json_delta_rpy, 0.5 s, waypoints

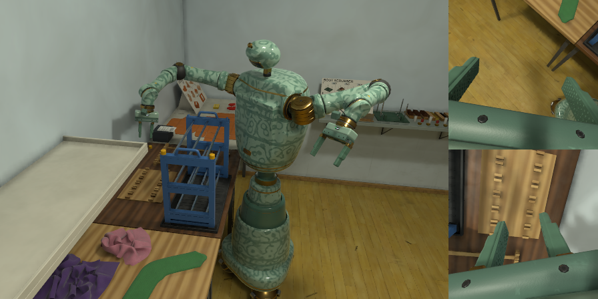R 555 -309 290, 20 9 -97, 91 -38 16, 42. L 243 526 442, 63 0 -78, -18 -97 -15, 110. Base. Camera 1157 1158 1004, -53 -71 -46, -81 59 2

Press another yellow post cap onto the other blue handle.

{"right": {"position": {"x": -64.6, "y": -164.9, "z": -94.9}, "rotation": {"roll": -9.3, "pitch": 4.7, "yaw": 11.0}}, "left": {"position": {"x": 0.1, "y": 0.4, "z": -0.3}}}
